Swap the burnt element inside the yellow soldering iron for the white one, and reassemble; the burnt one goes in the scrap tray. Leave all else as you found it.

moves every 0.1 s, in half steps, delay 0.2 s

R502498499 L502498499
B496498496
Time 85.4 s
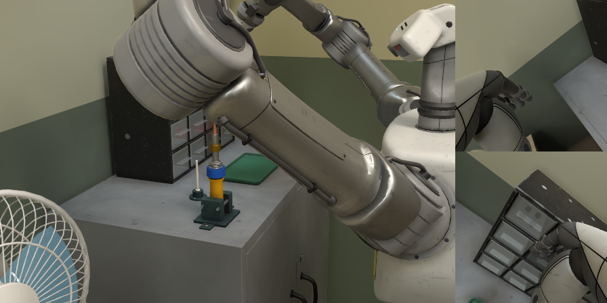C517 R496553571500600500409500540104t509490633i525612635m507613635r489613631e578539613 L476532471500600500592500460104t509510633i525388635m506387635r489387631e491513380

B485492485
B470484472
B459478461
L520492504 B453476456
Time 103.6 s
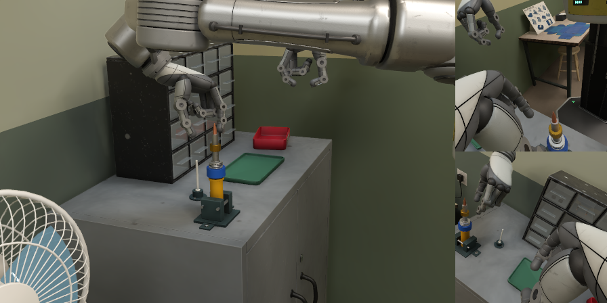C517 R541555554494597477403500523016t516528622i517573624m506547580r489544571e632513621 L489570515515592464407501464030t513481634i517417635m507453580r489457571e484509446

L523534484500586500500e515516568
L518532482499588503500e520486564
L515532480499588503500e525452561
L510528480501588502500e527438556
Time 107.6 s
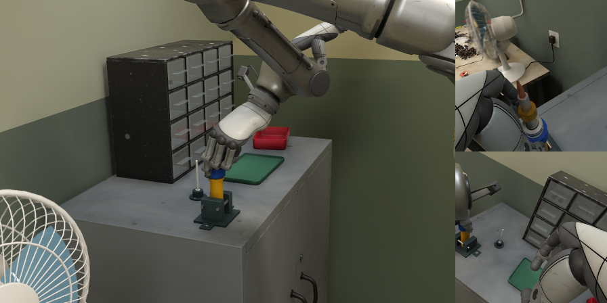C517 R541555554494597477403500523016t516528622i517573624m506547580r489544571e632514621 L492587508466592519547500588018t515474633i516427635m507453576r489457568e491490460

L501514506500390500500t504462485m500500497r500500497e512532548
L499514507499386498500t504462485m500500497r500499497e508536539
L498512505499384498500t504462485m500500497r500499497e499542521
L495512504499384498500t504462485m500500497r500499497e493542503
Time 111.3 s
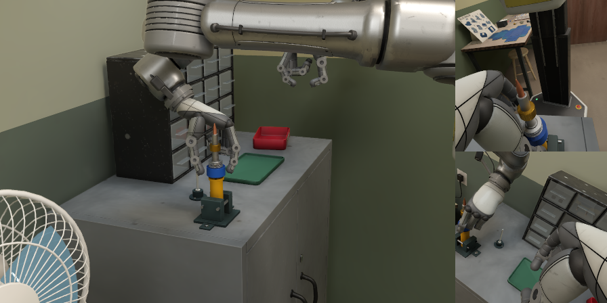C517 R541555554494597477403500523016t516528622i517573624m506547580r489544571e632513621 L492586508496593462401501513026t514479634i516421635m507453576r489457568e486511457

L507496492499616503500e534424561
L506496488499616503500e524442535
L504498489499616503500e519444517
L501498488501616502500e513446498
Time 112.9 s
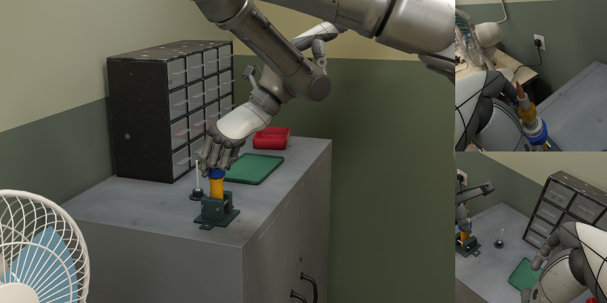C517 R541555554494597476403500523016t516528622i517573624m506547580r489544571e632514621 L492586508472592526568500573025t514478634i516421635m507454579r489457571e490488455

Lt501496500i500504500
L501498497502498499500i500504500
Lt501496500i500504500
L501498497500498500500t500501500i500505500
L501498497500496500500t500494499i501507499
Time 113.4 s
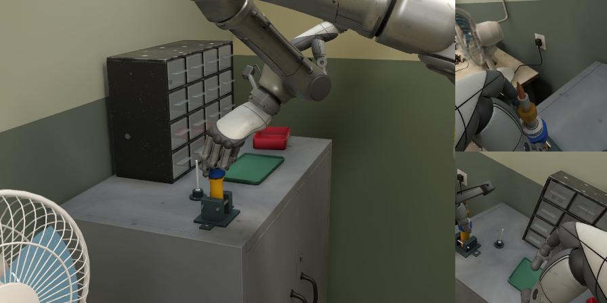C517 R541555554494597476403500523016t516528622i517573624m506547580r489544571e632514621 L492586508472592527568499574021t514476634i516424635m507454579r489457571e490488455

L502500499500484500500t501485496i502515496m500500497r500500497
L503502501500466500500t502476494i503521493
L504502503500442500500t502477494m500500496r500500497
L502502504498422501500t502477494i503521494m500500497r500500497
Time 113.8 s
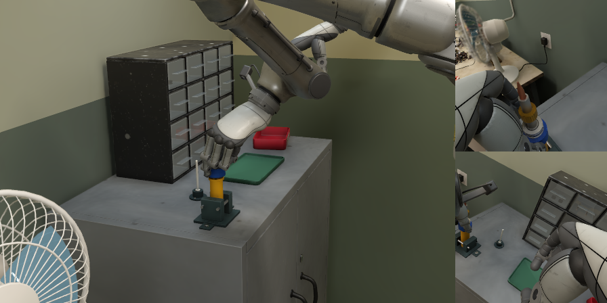C517 R541555554494597477403500523016t516528622i517573624m506547580r489544571e632514621 L492586508470592524561499579019t514475634i517427635m507453578r489457569e490488456

L503502505498404501500t502477494m500500497r500500497
L501502506500390500500t502477494m500500497r500500497
L499502507499384498500t502478494m500500497r500499497e507534537
L498502505499384498500t502478494i503522493m500500497r500499497
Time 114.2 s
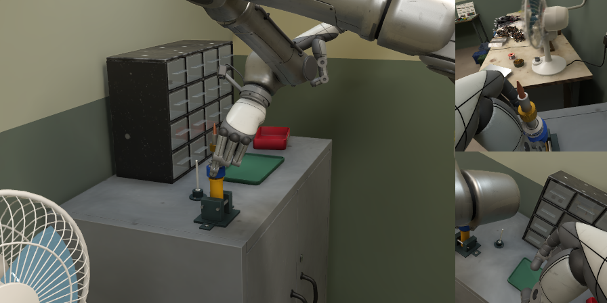C517 R541555554494597477403500523016t516528622i517573624m506547580r489544571e632514620 L492587508461592497493500600018t515473634i517426635m507453573r489457565e493493468

L495502504500384500500t502479494m500500497r500499497e495530504
L495502503500386500500t502478494m500499497r500499498
L494502501500386500500t502479494e483526475
L493502499500384500500t502478494r500499499
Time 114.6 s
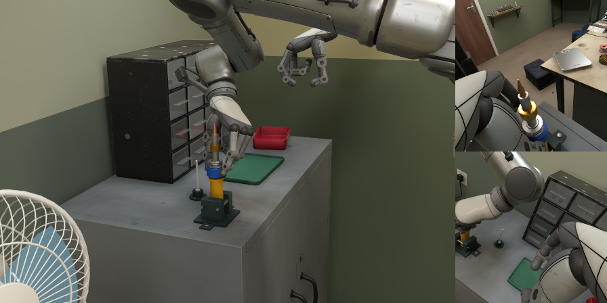C517 R541555554494597476403500523016t516528622i517573624m506547580r489544571e632513620 L492587509477592469420500560018t515473634i517426635m507453569r489455562e492498469

L491502495502384499500t502478494m500499499r500498499
L491502495502384499500t502478494e463534396
L492504493502382499500t502478494e463540369
L493502490502384499500t502478494e473534353
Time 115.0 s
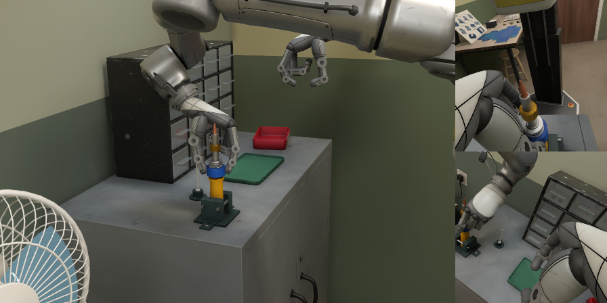C517 R541555554494597476403500523016t516528622i517573624m506547580r489544571e632513621 L492587509508592461402499478019t515474634i517427635m507452568r489453560e486502453

L493502490502384499500t502478494i502521494e488512352
L495502489502386499500t502477494e503480369
L497502490502394499500t502477494e514458396
L500502491502408499500t502478494e519448424
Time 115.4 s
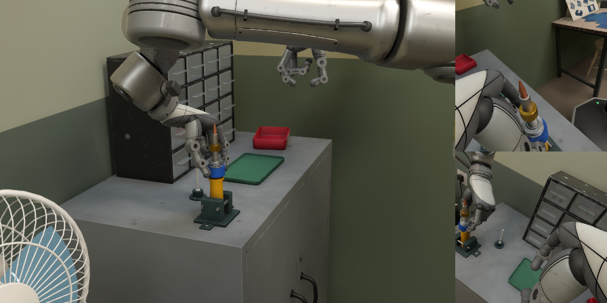C517 R541555554494597476403500523016t516528622i517573624m506547580r489544571e632513621 L491587509532592477443499418019t515474634i517426635m507452568r489453560e483505430

L501500493502428499500t503478494
L501498493503450501500t503478494
L502498495501474502500t503478494
Lt503478494
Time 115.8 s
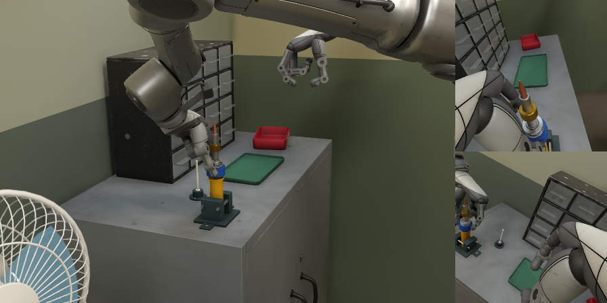C517 R541555554494597476403500523016t516528622i517573624m506547580r489544571e632514621 L491586508540592502505500400019t515474634i517426635m507452568r489453560e487491412

L502498499500498500500t502478494i503522493
Lt502478494
Lt502483496i502517495
Lt501494499i501506499
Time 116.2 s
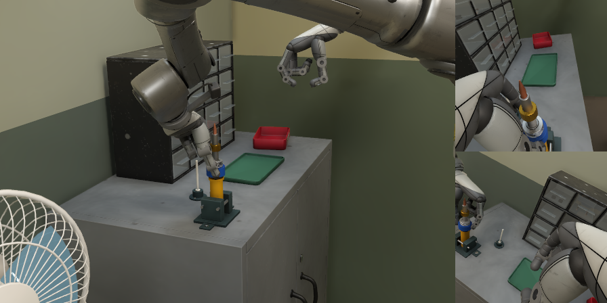C517 R541555554494597476403500523016t516528622i517573624m506547580r489544571e632514621 L491586508540592503509500400019t515473634i516426635m507452568r489453560e488489412

L502498499500504500500t500501500i500499500
L502498499500518500500
L503498501500536500500t500501500
L502498504500560500500i500499500e481558534
L503498505500580500500t499503500i500498500
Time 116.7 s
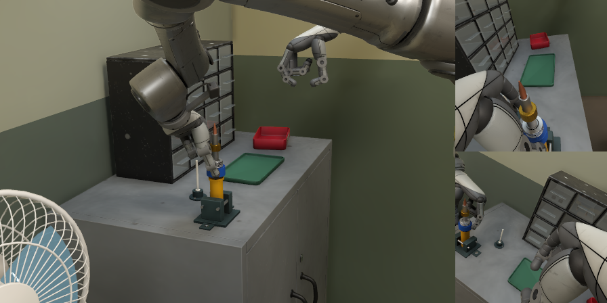C517 R541555554494597477403500523016t516528622i517573624m506547580r489544571e632513621 L491586508540592500499500400022t514475634i516424636m507452568r489453560e486495412

L505498506500598500500t500502500i501498500e481560594
L507500505500608500500e488554617
L512498506500614500500e497544635
L513498505500616500500e507536634
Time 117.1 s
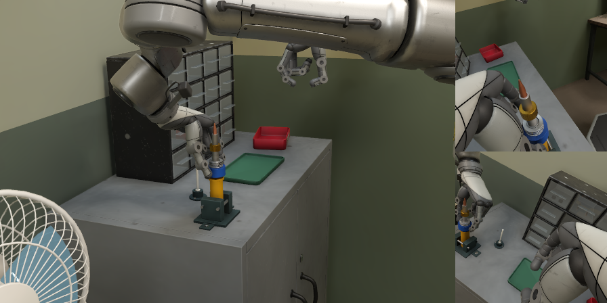C517 R541555554494597477403500523016t516528622i517573624m506547580r489544571e632513621 L491586508531592477441500420025t514477634i517421636m507452568r489453560e482506429

L512498503498616501500i499500500m500501503r500501503e516524630
L511498499498616501500t500501500m500501507r500501505e522514614
L510498497499616503500i499499500m500502508r500501506e523506593
L510498497499616503500m499501508r500501506e526486581
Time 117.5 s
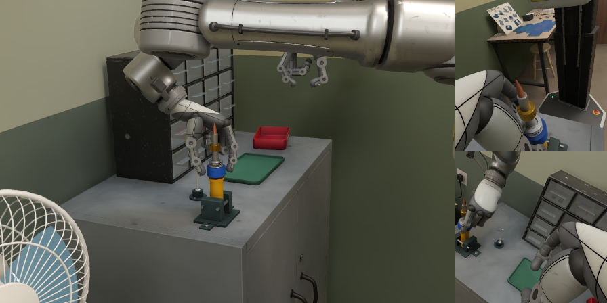C517 R541555554494597477403500523016t516528622i517573624m506547580r489544571e632513621 L492586508504592462400501492025t514477634i517421636m507452569r489454562e485511453

L509498496499616503500m499500505r500502505e533444577
L507498492499616503500m500499503r500502504e536422565
L506496490500616504500m500499502e525436533
L506496488499616503500e509466505
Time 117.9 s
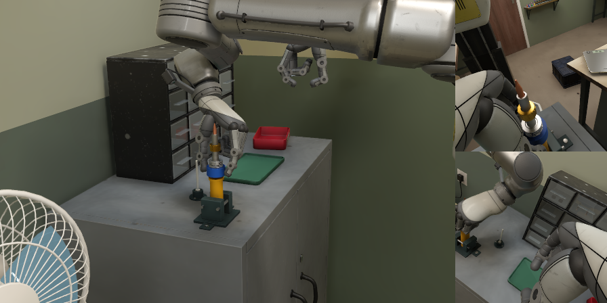C517 R541555554494597476403500523016t516528622i517573624m506547580r489544571e632513621 L492586509474593473429500570025t514478634i516420636m506454578r489456569e491501467

L500498487501616502500r500500501e498476483
L498500487501612502500e492476466
L499498489501602502500
L500498491500590500500
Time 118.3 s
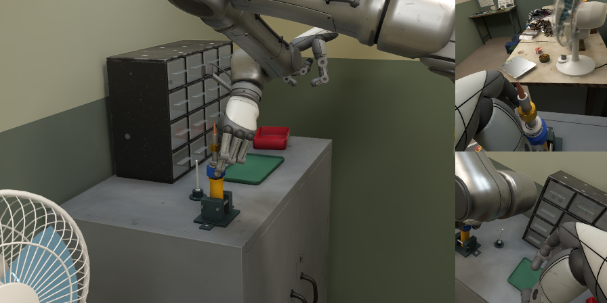C517 R541555554494597476403500523016t516528622i517573624m506547580r489544571e632513621 L492586508462592499497500600026t514478634i516420636m507453580r489457571e491495466

L501498493500568500500
L502500495502548499500
L500500496502526499500
hold
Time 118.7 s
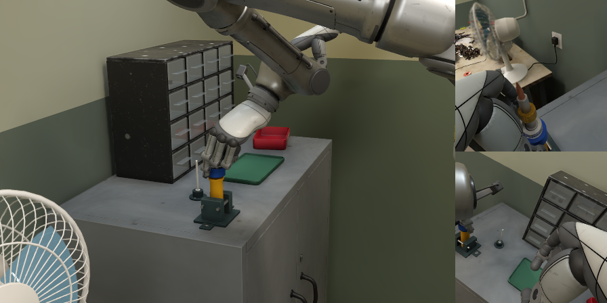C517 R541555554494597476403500523016t516528622i517573624m506547580r489544571e632514621 L492586508469592522559500581026t514478634i516420636m507453580r489456571e489492456

hold
hold
Lt500497500i500504500
Lt501496500i500506500
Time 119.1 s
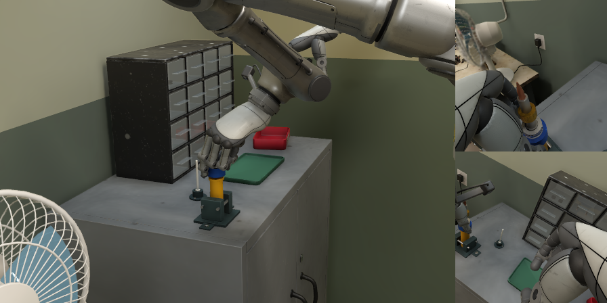C517 R541555554494597476403500523016t516528622i517573624m506547580r489544571e632514621 L492586508472592526568500573026t514478634i516420636m507453580r489456571e488492452

Lt501496500
L501498497501498502500t500501500i500506500
Lt500498500i500504499
L502498499500496500500t501488498i502512497m500500498r500500498
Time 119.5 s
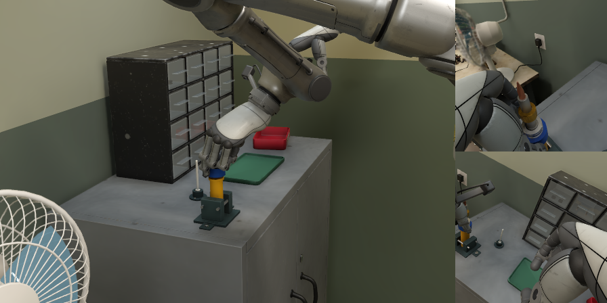C517 R541555554494597476403500523016t516528622i517573624m506547580r489544571e632514621 L492586508472592526568500573021t514476634i516424636m507453580r489456571e488492453

L502500499500482500500t502479495i503519494m500500496r500500497
L503500501500466500500t502477493i503522493r500500497
L504500503500442500500t502477493i503522493m500500497r500500497
L504502505500422500500t502477494m500500497r500500497
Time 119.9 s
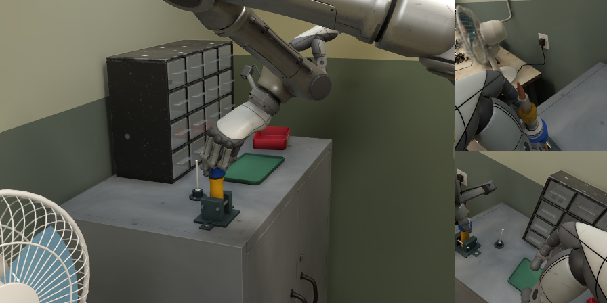C517 R541555554494597477403500523016t516528622i517573624m506547580r489544571e632514620 L492586508470592525563500577019t514475634i517426635m507453578r489456570e488492454

L503502505500404500500t502478494m500500497r500500497
L501502506499390498500t502478494m500500497r500500497e513524549
L499502507499384498500t502478494m500500497r500499497
L496502506500384500500t502478494m500500497r500499497
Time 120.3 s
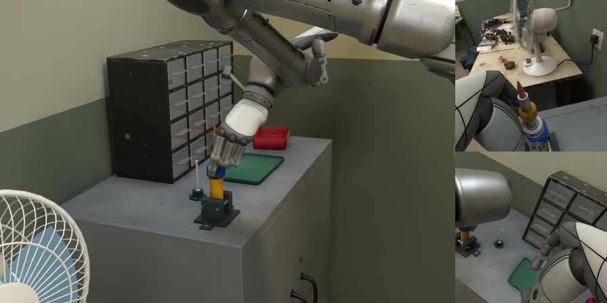C517 R541555554494597477403500523016t516528622i517573624m506547580r489544571e632513620 L492587508461592502503500600018t515474634i517427635m507453573r489456566e491496466

L495502504500384500500t502478494m500500497r500499497e497530508
L495502503499384498500t502478494m500499497
L494502501499384498500t502478494r500499498e485524474
L491502500500384500500t502478494
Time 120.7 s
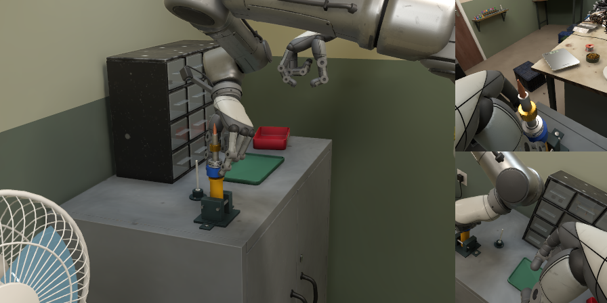C517 R541555554494597476403500523016t516528622i517573624m506547580r489544571e632514621 L492587509473592471426500567018t515474633i518426635m507453570r489455562e491501467

L492502497500384500500t502478494r499498499e476512436
L491502495502384499500t502478494e470518406
L490502494502384499500t503478494e468528375
L491502491502384499500t503478494e476524358
